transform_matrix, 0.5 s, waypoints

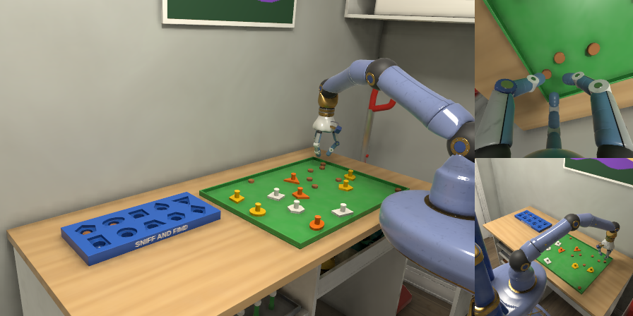R 642 -216 66, 0 -1 -100, 79 61 -1, 32, tips 0 -24 147, 20 12 147, -20 12 147. Base. Camera -254 1099 553, 68 -65 -32, -68 -73 5
matrix: -0.610 0.792 -0.002 0.642 0.792 0.610 -0.006 -0.216 -0.004 -0.006 -1.000 0.066; gripper: 0.032; thumb: 0.000 -0.024 0.147; index: 0.020 0.012 0.147; middle: -0.020 0.012 0.147
base: 0.000 0.000 0.000

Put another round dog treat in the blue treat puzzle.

matrix: -0.575 0.818 -0.003 0.641 0.818 0.575 -0.006 -0.230 -0.003 -0.006 -1.000 0.055; index: 0.021 0.012 0.147; middle: -0.021 0.012 0.147
